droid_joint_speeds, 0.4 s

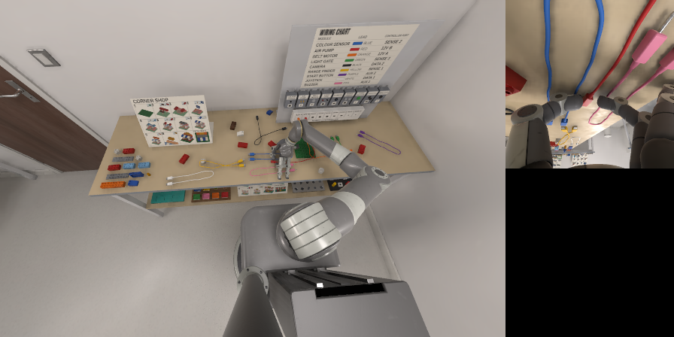R joints 68 109 79 98 -113 93 167, 528 -21 8, -17 41 -90, -96 -26 6, 22, tips 0 -23 157, 30 123 158, 0 22 160, -30 124 158. Torso joints 855. Base. Head -4 62. Camera 4 152 925, 47 -3 -88, -7 -100 0

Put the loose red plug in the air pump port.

[0.00, 0.00, -0.01, 0.00, 0.00, -0.01, 0.00, 0.90, 0.000, 0.012, 0.001, 0.000, -0.003, 0.003, 0.000, -0.013, 0.000, 0.000, 0.000, 0.000, 0.001, 0.000, 0.000, 0.000, 0.00, 0.00]
